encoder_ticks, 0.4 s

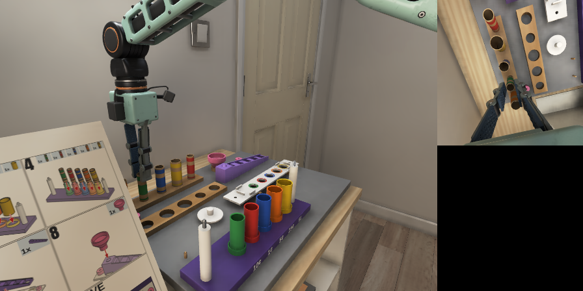R joints -17 59 -12 51 11 71 -83, 683 144 109, 1 0 -100, -100 0 -1, 24. Torso joints 341. Base. Camera 193 414 345, 64 -70 -32, -74 -67 -1
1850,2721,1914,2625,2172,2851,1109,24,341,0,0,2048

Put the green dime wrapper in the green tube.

1850,2718,1914,2626,2172,2853,1108,20,341,0,0,2048
